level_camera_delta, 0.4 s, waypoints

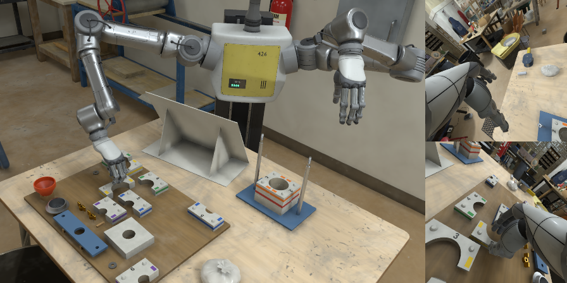R -300 886 1171, 0 100 0, 73 0 -69, 32, tips 15 26 134, 25 74 135, 6 75 135, -11 76 132. L 381 489 999, 0 100 0, -2 0 100, 104, tips 9 10 133, 25 -112 135, 6 -113 135, -11 -113 131. Base. Camera 953, 3 52 85, 100 -6 0

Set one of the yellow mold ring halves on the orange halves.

R500534501500500500502t500499500i500501500m500500500 L500500500 B500500500
